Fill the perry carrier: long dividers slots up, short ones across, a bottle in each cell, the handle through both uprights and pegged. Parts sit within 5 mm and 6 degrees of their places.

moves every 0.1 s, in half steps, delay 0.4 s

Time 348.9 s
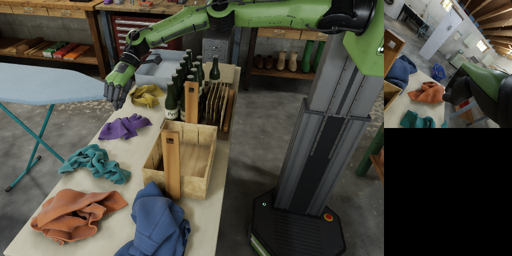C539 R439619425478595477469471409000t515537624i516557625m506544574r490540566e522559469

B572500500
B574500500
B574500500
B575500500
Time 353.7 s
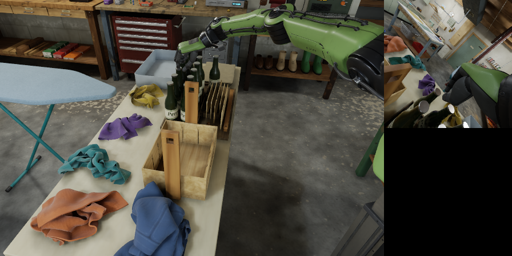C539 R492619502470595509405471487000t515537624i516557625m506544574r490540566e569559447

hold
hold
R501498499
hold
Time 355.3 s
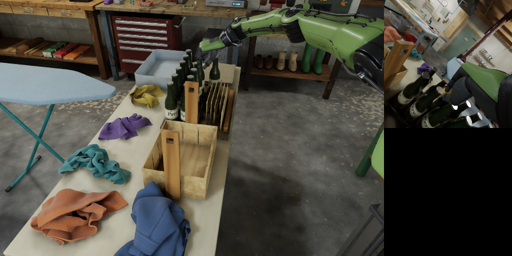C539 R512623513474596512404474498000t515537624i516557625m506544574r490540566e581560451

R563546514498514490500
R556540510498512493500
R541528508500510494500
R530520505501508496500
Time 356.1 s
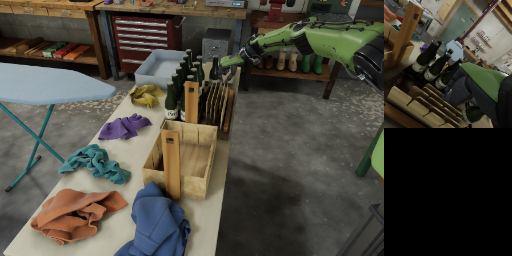C539 R538643520487598513403485518000t515537624i516557625m506544574r490540566e590569451

R500500500
hold
hold
R500508500e500508500
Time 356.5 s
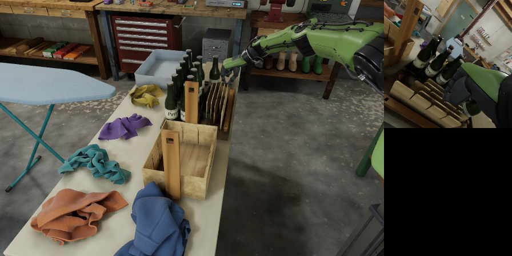C539 R541645520488598513403486520000t515537624i516557625m506544574r490540566e591570450

R500522500e500522500
R500540500e500538500
R499552501e501546499
R499560501e503550500
R499554501500500500500e501548499
R499546501e500546500
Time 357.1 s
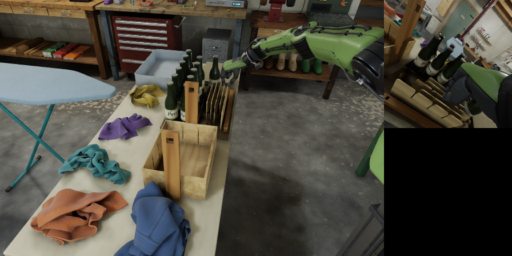C539 R541648520488598513403486519000t515537624i516557625m506544574r490540566e591573450

R499544501e500544500
R500542503e499544501
R500532503e497538500
hold
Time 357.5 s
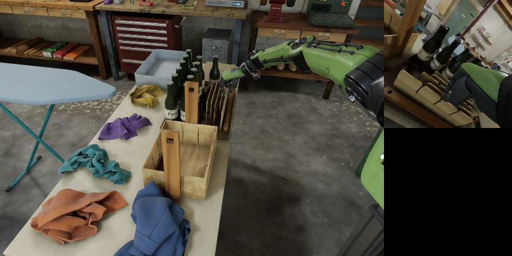C539 R541660520488598514403486520000t515537624i516557625m506544574r490540566e592583450

hold
R500498497
hold
hold
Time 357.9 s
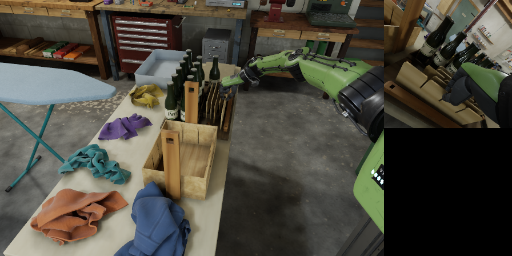C539 R541667521488598513403486520000t515537624i516557625m506544574r490540566e591592450

Rt500503500i500499500
Rt500505500i500497500
hold
Rt500501500i500498500
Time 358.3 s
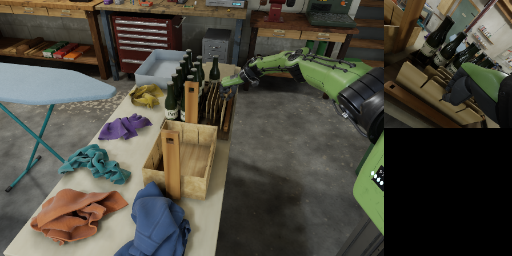C539 R541667520488598513403486520000t515537624i516557625m506544574r490540566e591593450

Rt501508497i502492497m500500499r500500499
Rt502519492i503482492m500500497r500500497
Rt503527487i505475487
Rm500500497r500500497
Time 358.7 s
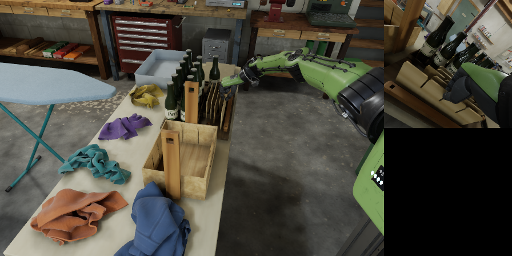C539 R541667520488598513403486520000t515540625i516556626m506544574r490540566e591593450

Rm500500497r500500497
Ri505475487m500500497
Rm500500497r500500497
hold
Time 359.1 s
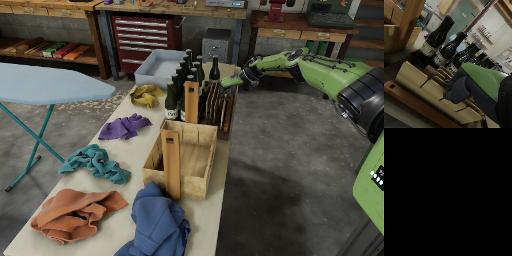C539 R541667520488598513403486520000t515542624i516554625m506544571r490540563e591593450

R501492499m500500497r500501497e500492500
R501480499e500480500
R501466499m500500497r500501498e500466500
R500454497e499456501
R499442499e497450500
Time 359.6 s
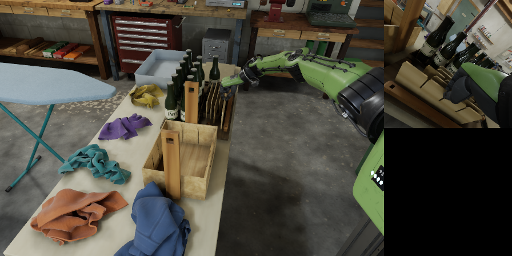C539 R541667520488598513403486520000t515542624i516554625m506544568r490540559e591593450

R499440499m500501498r500501499e496448502
R501446499e497450500
R503452497e500454500
R503452497e500454500
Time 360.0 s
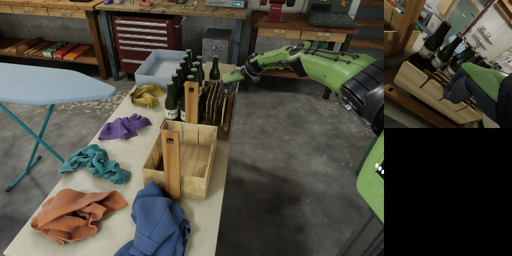C539 R541661520488598513403486520000t515542624i516554625m506544564r490542557e591587450

R500452497e500454500
R500452497e500454500
R500450497e500452500
R500454497e500454500
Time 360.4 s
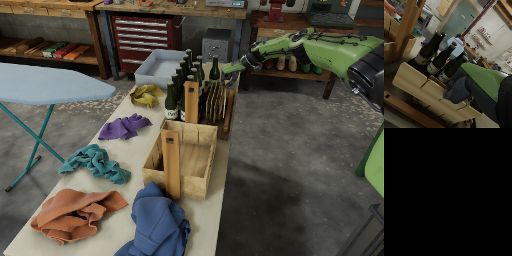C539 R541650521488599512403486519000t515542624i517554625m506545563r490543556e591576450

R500466497e503460500
R503482497e503476500
R501494499
hold
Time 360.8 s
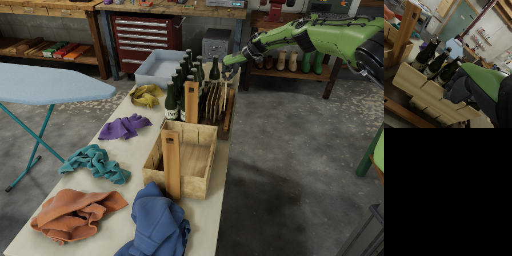C539 R541640521488599512403486519000t515542624i517554625m506545563r490543556e591566450

hold
hold
Rt505525488r500501500
R493490499
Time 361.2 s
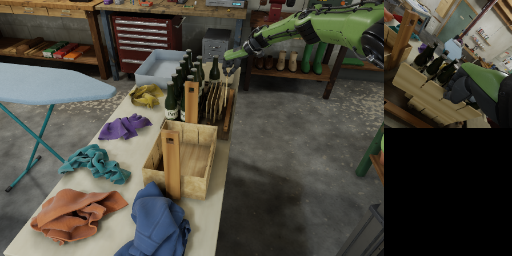C539 R541635520488598513403486520000t515542624i517554625m506545563r490543556e591561450

R480478501501498499500
R463462505503494500500
R448450504506492500500
R436438502507492501500
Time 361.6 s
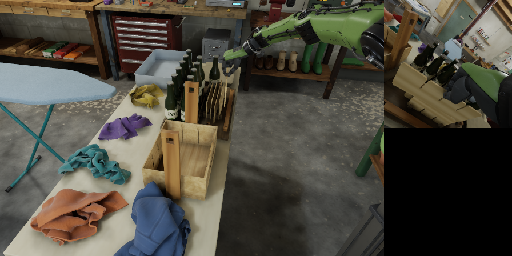C539 R541635520488598513403486520000t515542624i517554625m506545563r490543556e591561450

R429432501507490501500
R423428499509490502500
R420432493509492502500
R417436485507492504500
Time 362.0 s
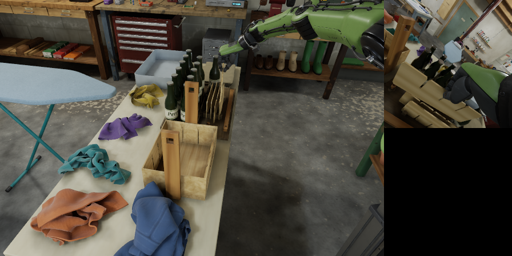C539 R534628521488598515402486516000t515542624i517554625m506545563r490543556e587556451

R415444475506492505500
R415454466503492505500
R413464457502492507500
R414476447499490507500
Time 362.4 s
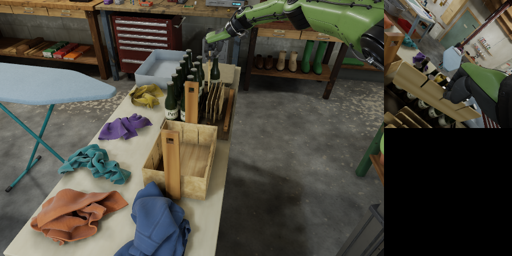C539 R518614521486597519402484509000t515542624i517554625m506545563r490543556e579548451

R419486435499490507500
R427498426499488504500
R436506419500486503500
R446518414501486501500
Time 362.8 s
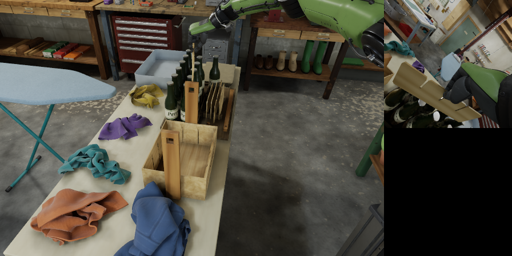C539 R500604514481596521402480503000t515542624i517554625m506545563r490543556e573541450

R451520411500486500500
R461528406500486497500
R472536405500488497500
R483542405498490496500
